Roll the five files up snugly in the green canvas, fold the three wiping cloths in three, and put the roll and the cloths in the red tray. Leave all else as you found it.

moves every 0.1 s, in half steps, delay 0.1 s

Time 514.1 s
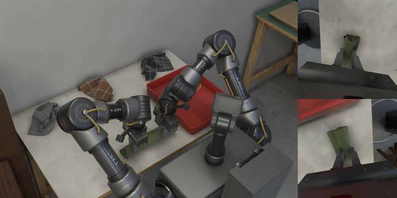C544 R525793505495600507557508418021e574701539 L495792484495600507443491582024e453701440

R503502497495500497500e502502502 L503502497495500497500
Re502498498
hold
hold
hold
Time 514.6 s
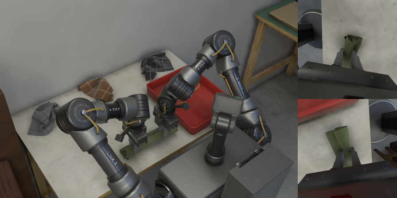C544 R526793504498600503557504418021e574702539 L495793483498600503443496582024e452703441

hold
hold
R500500500498500498500 L500500500
R498500502 L500500502498500498500
R497500503 L497500503
R497500505498500500500 L497500505497500497500
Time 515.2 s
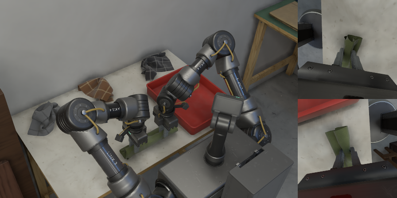C544 R526793504499600502558503418021e574702539 L495793483498600503443496582024e452703441

R497502505496502499500 L497502505
R497504505 L497504505
R497504505498500498500 L497504503498500500500
R497504503 L498506502
R498504502 L498506502
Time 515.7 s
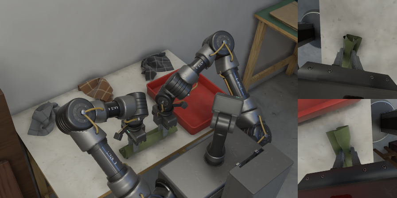C544 R525794506500600500557501418021e574704541 L494793484499600501443499582024e451704442

L498506502
hold
hold
R498502502498500500500
L500506500
hold
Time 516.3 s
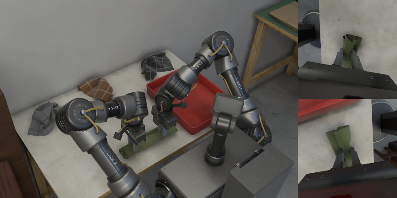C544 R525794506500600500557500418021e573704541 L494793485499600501443499582024e451704442

hold
hold
hold
hold
hold
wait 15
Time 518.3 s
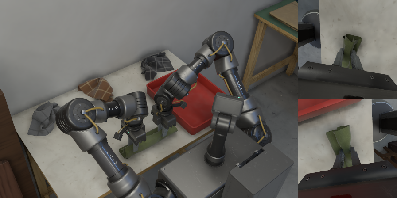C544 R525794506500600500558500418021e574704541 L494793485499600501443499582024e451704442

hold
hold
hold
hold
hold
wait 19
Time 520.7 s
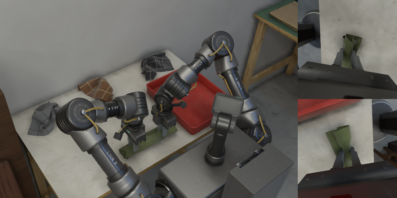C544 R525794506500600500558500418021e574704541 L494793485499600501443499582024e451704442

hold
hold
hold
hold
hold
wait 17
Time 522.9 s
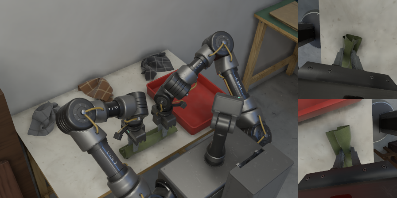C544 R525794506500600500558500418021e574704541 L494793485499600501443499582024e451704442

hold
hold
hold
hold
hold
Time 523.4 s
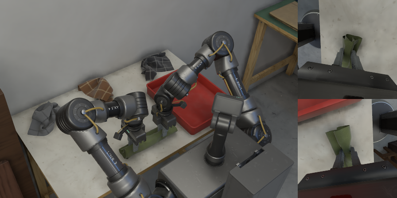C544 R525794506500600500558500418021e574704541 L494793485499600501443499582024e451704442

hold
hold
hold
hold
hold
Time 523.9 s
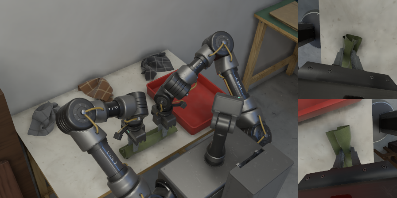C544 R525794506500600500558500418021e574704541 L494793485499600501443499582024e451704442

hold
hold
hold
hold
R500500500 L500504500
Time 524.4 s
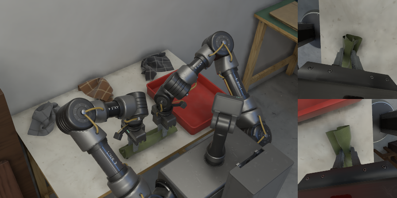C544 R525794506500600500558500418021e574704541 L494793485499600501443499582024e451704442

R500498500 L500502500
R498496502 L498500500
R498494502 L498498502
R495496505 L497498503
R494498507 L497500505
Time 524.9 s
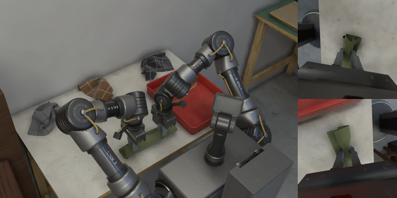C544 R524793506500600500557500418021e574704541 L494793485499600501443499582024e451704442

R495502505 L497502505
R497504503 L497504503
R498504502 L498504502
R498504502 L500506502
hold
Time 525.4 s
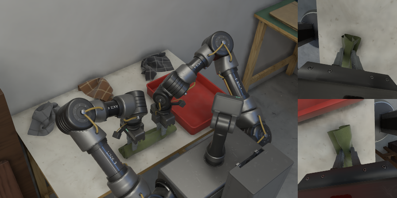C544 R523794507500600500558500418021e573704541 L493793486499600501443499582024e451704443

L500504500
L500504500500500498500
hold
hold
hold
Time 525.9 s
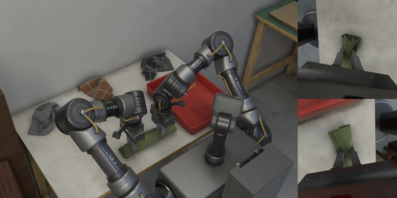C544 R523794508500600500558500418021e573705541 L493793486500600501442499582024e451705443

hold
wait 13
R500500500500500500490 L500502500500500500490
R500498500500500500497 L500500500500500500508
hold
R500500500500502500506 L500502498500500500515
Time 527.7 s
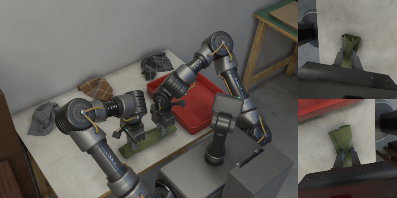C544 R523794508500600500558500418020e573704541 L493793486500600501442499582023e451705442

L500502498500502500504
R500498500 L500498500
R500498500 L500498500500500500500
L500500500
hold
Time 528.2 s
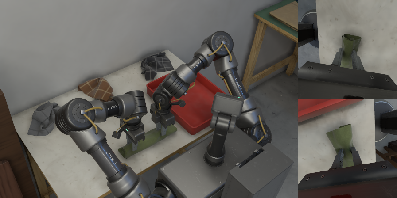C544 R523794508500600500557500418026e573704541 L493793486500600501443499582028e451705442

hold
hold
hold
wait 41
R500500500500500500508 L500500500500500500506
L500498500
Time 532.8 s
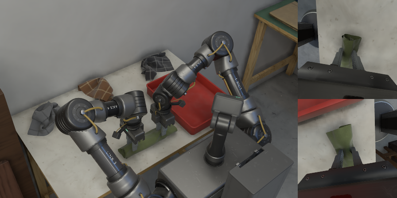C544 R523794508500600500557500418026e573704541 L493793486500600501443499582028e451705443

R500498500500500500510 L500496500500500500503
R500490500 L500490500
R500482500500500500504 L500482498500500500504
R502472500 L500472498
R505464503 L498466498
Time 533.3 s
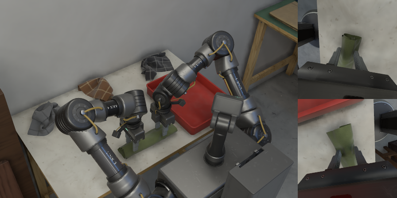C544 R523792508500600500557500418040e574704541 L493791486500600501443499582040e451704442

R508462510 L492462498e508478475
R509462516 L488464499e508480475
R509466525 L481468502e503484478
R510474529 L479476503e500490482
R511480533 L474482506
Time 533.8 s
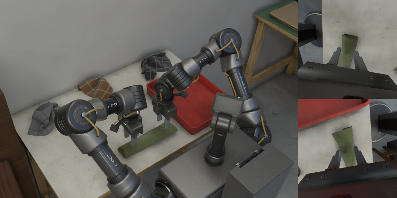C544 R525783511500600500557500418040e580699540 L491783486500600501443499582040e452699436

R509486533 L476486505
R506490526 L481490504
R504494517 L487494503
R502496509
R501498504
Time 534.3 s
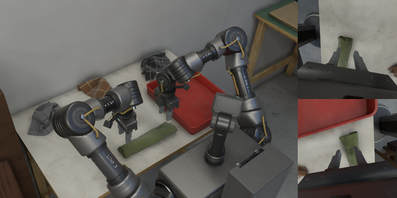C544 R527780518500600499557499418040e585698541 L486779487500600501443499582040e452698433

L500500500
hold
hold
hold
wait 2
B504500500
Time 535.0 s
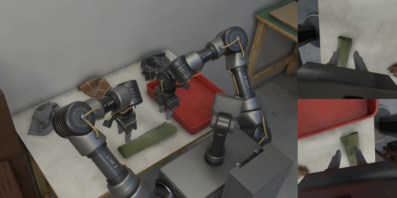C544 R527779518500600500557499418040e586698541 L485779487500600501443499582040e452698433

B516500500
B532500500
L495504505 B543500500
B545500500
B536500499
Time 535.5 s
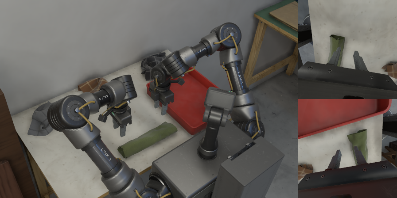C544 R520779527500600500557500418040e579698550 L478779496500600501443499582040e445698442

B521500499
R506496493502500502500
hold
hold
R500500502
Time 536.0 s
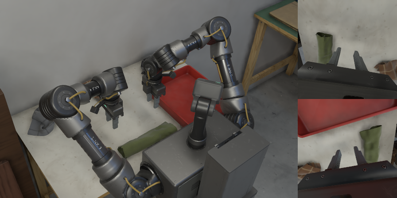C544 R514779535500600500557500418040e573698558 L472779504500600501443499582040e438698450

hold
hold
hold
hold
hold
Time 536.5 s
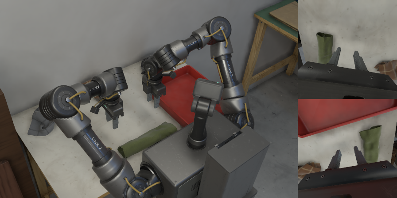C544 R514779535500600500557500418040e573698558 L472779504500600501443499582040e438698450

R495500503500492500500 L495498503500506500500
R490498506500484500503 L491496504500512500503
R483498513500476500500 L484496507500520500500
R476500515500468500497 L477496509500526500497
R473500519500462500500 L475494513500530500500
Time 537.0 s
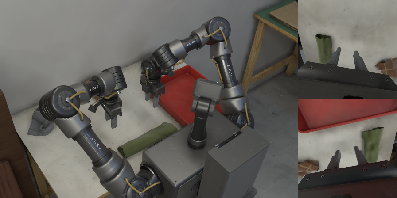C544 R512779537500600500565500424043e572698558 L470779505500600501449499586044e438698450

R471500518500460500496 L473494512500532500493
R471498520502460500500 L475494513500532500500
R469500520502460500500 L475494511500532500500
R467500521500460500500 L475494513500534502500
R467500521500460500500e479496483 L475496513500536502500
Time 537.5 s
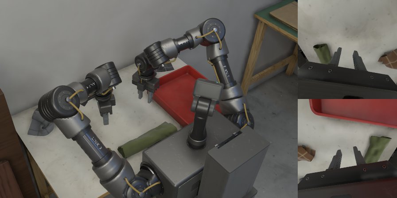C544 R505779542500600500587500450037e567698555 L464777508501600500475500597036e438698450

R469500522500458502500e480494481 L476496515500536500503
R469498520502458502496 L474496515500536500497
R467500519502460500500 L475498513500538500500e510494502
R465500521502460500495 L477500513500540500493
R464504523500460500500 L476500515500540500500
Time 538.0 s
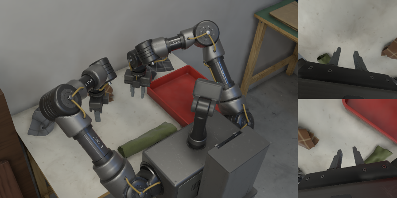C544 R496779547500600500599500485033e560698551 L457777511500600500507500600037e440698450

R462506522500460500500 L476500517500540500500
R462510522500460500500 L476500515502540500500
R462510522500460502497 L476500515502540500500
R462512522500462502500 L478500514500540500500
R464514523502464500500 L480500516500540502503
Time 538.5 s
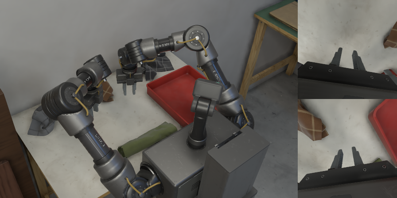C544 R488781552501600500599500516029e552700546 L452777515501600500538500592032e441697452

R462516522502464500500 L480500516500540502500
R463516520502464500500 L478500514500540500500
R465516519500466502500 L481500512500538500495
R469514518500470502497 L485500513502534500500
R476512515500478500500 L490498510502526500500
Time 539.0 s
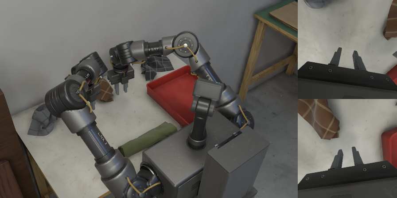C544 R477785558500600500587500550029e543704542 L446777519500600499570500571035e443697455

R481508510502484500500e479516495 L492498506500518500500
Re489512502 L495500503500510500500
hold
R500500500500500500500
R500498500
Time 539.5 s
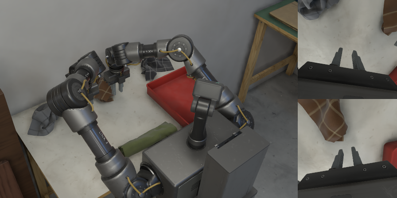C544 R474787560500600500580500560026e538708541 L444777521500600500580500560030e444697456

hold
hold
hold
R497502495500504500500
R492506492500508500503
R486512489500514500500
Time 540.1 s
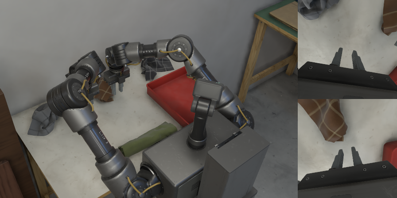C544 R473787560500600500580500559026e538708541 L444777521500600500580500560030e444697456

R482516488500518500497
R481520485500520500500
R480524487500520500500
R482526488500516500500
R484528490500514500500
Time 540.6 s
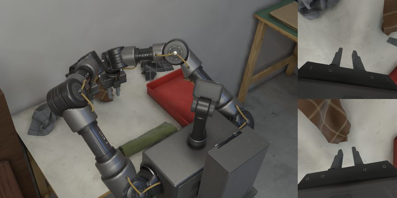C544 R469791557500600500588500547029e534712540 L444777521500600500580500560030e444697456

R489530493500512500500
R492532498
R495528505
R493522511
R493512515
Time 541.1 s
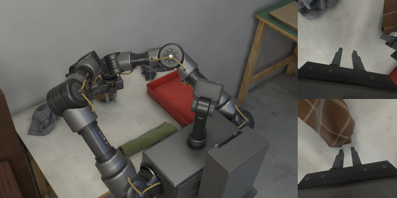C544 R466798556500600500592500539023e530718541 L444777521500600500580500560030e444697456

R492504517
R494502517
R495504515
R496506507
R500508502
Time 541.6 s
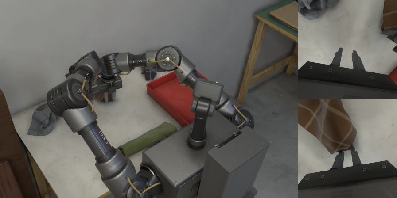C544 R465800560500600500592500540023e528721541 L444777521500600500580500560030e444697456

R500506500
R500506500500502500497
hold
R500506500500500500500
hold
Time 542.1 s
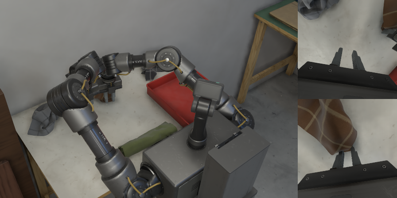C544 R464801560500600500592500539022e528721542 L444777520500600500580500560030e444697456

R502506500500500500497
hold
hold
hold
R502506500498500500495
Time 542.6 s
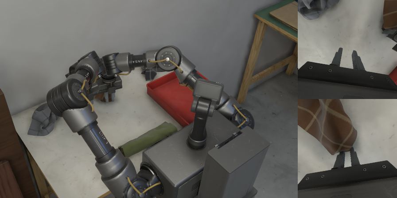C544 R464801560500600500592500539018e528721542 L444777520500600500580500560030e444697456

R504506501
R504506501500500500496
R503506503
R503506503500500498497
hold
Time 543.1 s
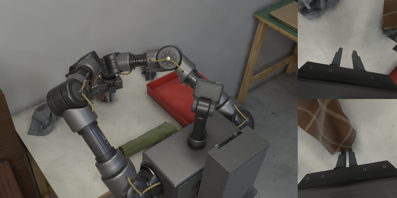C544 R465801560499600500592500539004e529721543 L444777520500600500580500560030e444697456

R502506500500500500504
hold
R502506500498500500495
R502506500
R502506500
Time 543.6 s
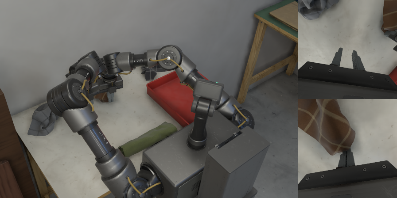C544 R465801561500600500592500539000e529721543 L444777520500600500580500560030e444697456

hold
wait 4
R508506500
R514506501
R524504501
R530504503
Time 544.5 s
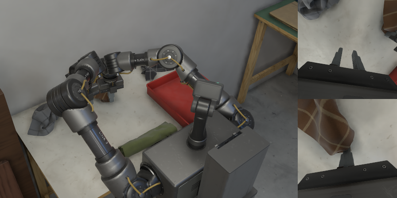C544 R466801561499600500592500539000e530720544 L444777520500600500580500560030e444697456

R534504502
R536504502
R539504501
R539504501500498498500
R539504501
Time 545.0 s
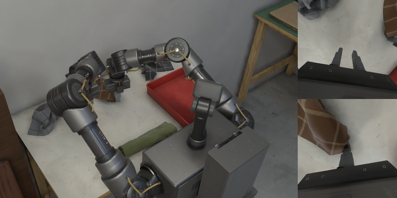C544 R474801561499600500592501539000e538716550 L444777520500600500580500560030e444697456

R536504502500498500500
R538504502500498500500
R539504501
R539504501498496498500
R539504501
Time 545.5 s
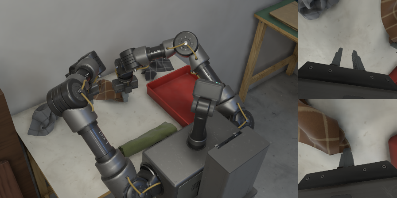C544 R483801561499600501591501541000e546713556 L444777521500600500580500560030e444697456

R539504501500496498500e530486513
R537504500500496500500e530486513
R535504500500496500500
R533504501498496500500
R526504502
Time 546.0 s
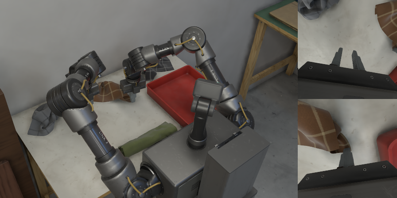C544 R492801561499600500590501544000e554710559 L444777520500600500580500560030e444697456

R520504500500498498500
hold
hold
hold
R502502500
